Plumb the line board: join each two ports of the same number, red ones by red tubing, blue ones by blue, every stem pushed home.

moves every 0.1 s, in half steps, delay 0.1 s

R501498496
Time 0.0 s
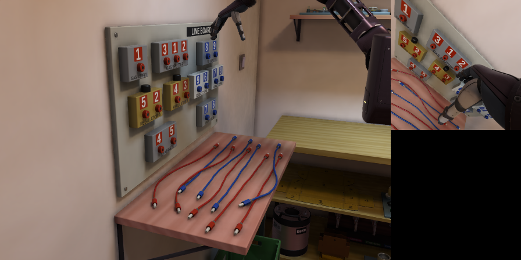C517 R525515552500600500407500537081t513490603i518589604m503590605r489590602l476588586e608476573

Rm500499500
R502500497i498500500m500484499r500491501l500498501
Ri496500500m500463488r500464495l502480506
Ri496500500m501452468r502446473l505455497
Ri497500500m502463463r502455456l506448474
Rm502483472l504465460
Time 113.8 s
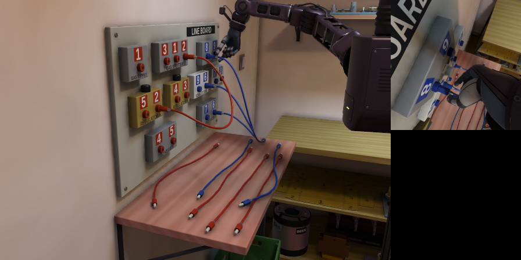C517 R522535613436565459530570564013t512525605i511564607m505537562r492533556l482533550e603502584

hold
R501498498i500497499
hold
hold
Rt500497500i500503500
hold
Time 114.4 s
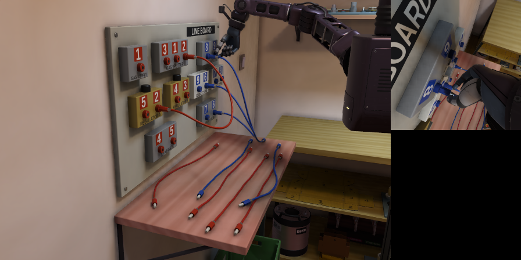C517 R521534614436565459530570564008t512524605i513554605m505537562r492533556l482533550e602502584

R501498498
hold
R504494501
R513486506
R523486513502496504500
R537504517507490514500
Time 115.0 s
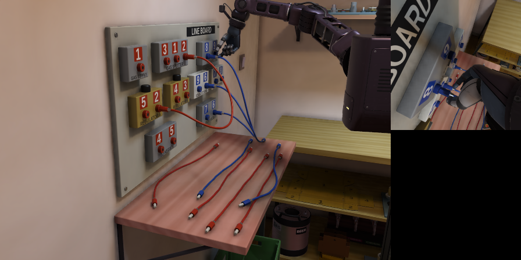C517 R522533615436565459530570564012t512522605i513556605m505537562r492533556l482533550e602501584

R543534519513482520500
R541570518519476522500
R534594518526474519500e570598520
R528604516533474515500
R526604515538474508500
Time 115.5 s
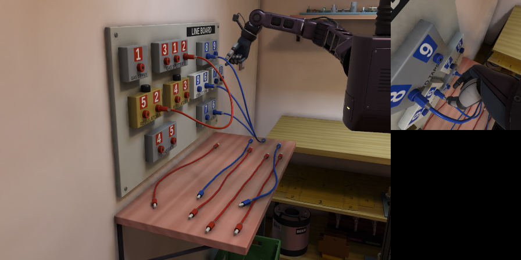C517 R531545620433560456508564576012t512522605i513556605m505537562r492533556l482533550e618517589

R523602513539472502500
R526600512542470494500
R529600510545470489500
R531596504546468485500
R533590500545468479500e518510498
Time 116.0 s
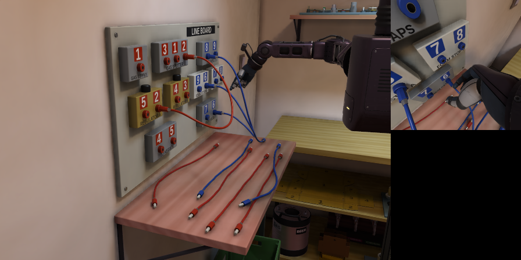C517 R538572625444575465485533593012t512522605i513556605m505537562r492533556l482533550e629530589

R537582498544468477500e516504498
R540574493544468474500e516502498
R544568488542468473500e517504499
R545560487540468472500e517502497
R547554483539466471500e518500498
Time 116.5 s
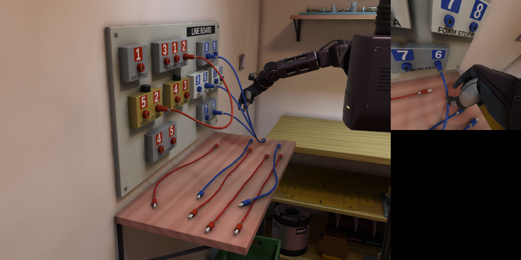C517 R549594625469594486460501592012t512522605i513556605m505537562r492533556l482533550e633532588

R547548480537464469500
R549546480537466467500
R549544480537466467500
R545542479534464467500
R544542481532464466500e502496501
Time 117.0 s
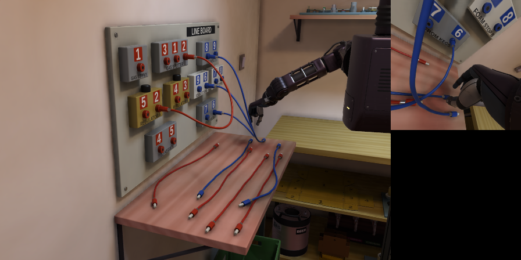C517 R563607622497599514432488573012t512522605i513556605m505537562r492533556l482533550e638532587

R544540481532464466500e496494502
R543538483530464465500e493494503
R533534486525468469500e489496505
R516530487519474474500e477502506
R501522491514482483500
